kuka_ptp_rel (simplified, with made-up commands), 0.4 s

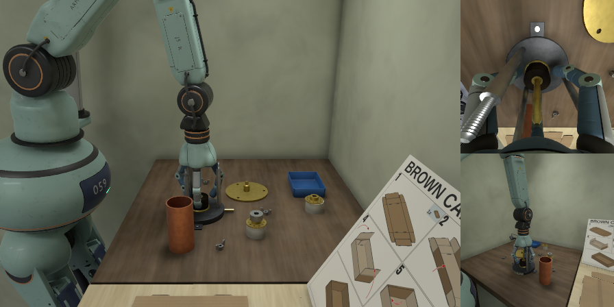R joints -1 34 130 0 12 23, 359 5 849, 0 0 -100, 93 -38 0, 57, tips 0 -35 147, 32 19 146, -32 18 146. Torso joints 315. Camera 553 -808 1274, -13 93 -35, 99 14 0

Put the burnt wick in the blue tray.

GRIP(44.1)
SET_thumb({thumb_x 0.0, thumb_y 6.4, thumb_z 0.0})
SET_index({index_x -3.7, index_y -2.5, index_z 0.0})
SET_middle({middle_x 4.3, middle_y -3.0, middle_z 0.0})
